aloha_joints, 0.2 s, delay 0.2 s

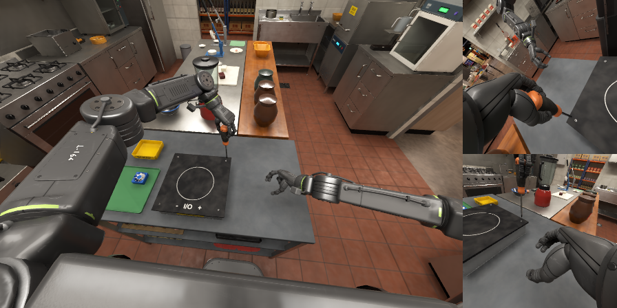R joints 66 63 -104 122 28 -25 87, 419 -119 173, -12 51 -85, 97 25 1, 44, tips 12 11 104, 20 67 105, 5 68 105, -8 34 55, -18 33 50. L joints 87 20 -98 52 131 -79 -90, 580 77 279, -1 -1 -100, 42 91 -1, 26, tips 13 -19 104, 20 -57 106, 5 -57 105, -9 -35 47, -18 -35 43. Torso joints 916. Base. Head 6 51. Camera 131 5 720, 62 6 -78, 10 -99 0
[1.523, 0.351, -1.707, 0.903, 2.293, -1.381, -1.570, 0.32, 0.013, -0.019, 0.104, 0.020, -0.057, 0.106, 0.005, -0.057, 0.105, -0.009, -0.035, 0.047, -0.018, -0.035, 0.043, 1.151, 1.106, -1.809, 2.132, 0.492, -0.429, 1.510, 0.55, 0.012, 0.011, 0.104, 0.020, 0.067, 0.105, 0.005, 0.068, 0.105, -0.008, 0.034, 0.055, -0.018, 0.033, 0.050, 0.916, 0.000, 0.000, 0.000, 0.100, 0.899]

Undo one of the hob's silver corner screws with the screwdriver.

[1.524, 0.349, -1.708, 0.900, 2.290, -1.384, -1.573, 0.14, 0.015, -0.038, 0.099, 0.018, -0.046, 0.102, 0.005, -0.047, 0.101, -0.009, -0.035, 0.047, -0.018, -0.035, 0.043, 1.155, 1.104, -1.813, 2.128, 0.500, -0.425, 1.506, 0.55, 0.012, 0.011, 0.104, 0.020, 0.068, 0.105, 0.005, 0.067, 0.105, -0.008, 0.034, 0.055, -0.018, 0.033, 0.050, 0.916, 0.000, 0.000, 0.000, 0.100, 0.899]
